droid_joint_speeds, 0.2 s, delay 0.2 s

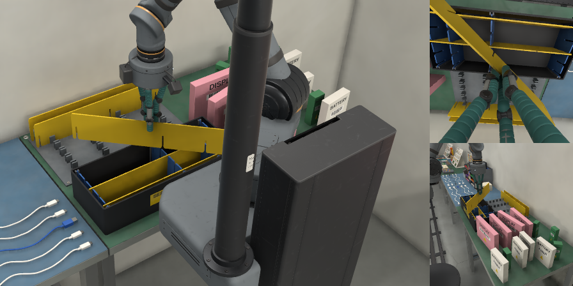R joints 51 -73 26 120 -11 40 -36, 455 -4 174, 1 0 -100, -74 67 -1, 7. Torso joints 826. Base. Camera -621 689 1187, 59 -49 -64, -60 -80 6

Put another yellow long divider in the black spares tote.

[0.03, -0.22, -0.18, 0.48, 0.08, -0.37, -1.02, 1.00, -0.004, 0.000, 0.000, 0.00]
